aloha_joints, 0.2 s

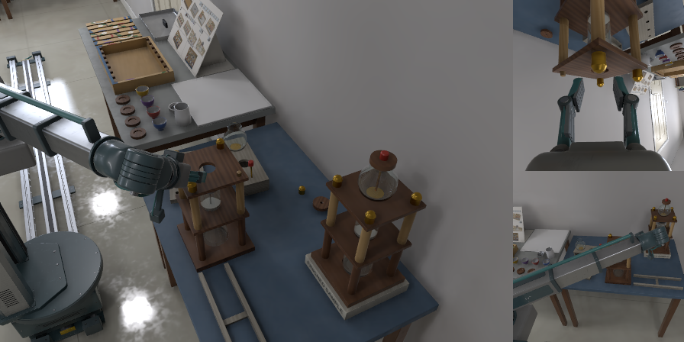R joints 66 100 172 173 49 -110 84, 499 -608 340, 54 51 -67, -68 73 0, 44. Torso joints 587. Camera 297 -1339 1011, 34 66 -67, 89 -46 -1
[1.148, 1.740, 0.172, 0.173, 0.848, -1.927, 1.473, 0.46, 0.587]

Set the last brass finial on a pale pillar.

[1.081, 1.771, 0.184, 0.184, 0.780, -1.949, 1.460, 0.46, 0.587]
